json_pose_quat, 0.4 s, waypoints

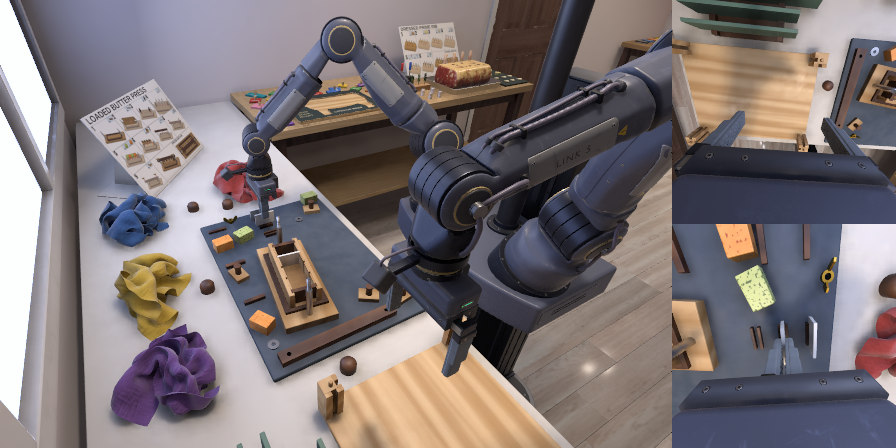R 467 -413 859, 0 0 -100, 1 -100 0, 4. L 471 250 1064, 0 0 -100, 0 -100 0, 110. Base. Camera 743 493 1486, -40 -71 -58, -88 48 2
{"right": {"position": [0.467, -0.413, 0.859], "rotation": [0.001, -1.000, -0.006, 0.002], "gripper": 0.004}, "left": {"position": [0.471, 0.250, 1.064], "rotation": [0.000, -1.000, 0.000, 0.001], "gripper": 0.110}, "base": [0.000, 0.000, 0.000]}

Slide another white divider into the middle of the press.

{"right": {"position": [0.468, -0.396, 0.939], "rotation": [0.020, -1.000, 0.007, 0.002], "gripper": 0.000}, "left": {"rotation": [0.000, -1.000, 0.000, 0.000]}}
